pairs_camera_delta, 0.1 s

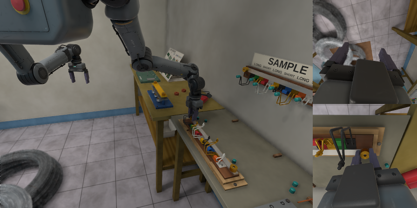R 213 77 975, 0 89 46, -42 -42 81, 27. L -526 -159 1142, 0 89 46, 99 7 -13, 94. Base. Camera 1387, 0 -89 -46

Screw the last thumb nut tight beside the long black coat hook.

R: position x=+0 y=+0 z=+0 rotation rx=-0.1 ry=+23.9 rz=+12.4 grip=-27 | L: position x=-1 y=+0 z=+0 | base forward=+0 left=+0 turn_left=+0.0
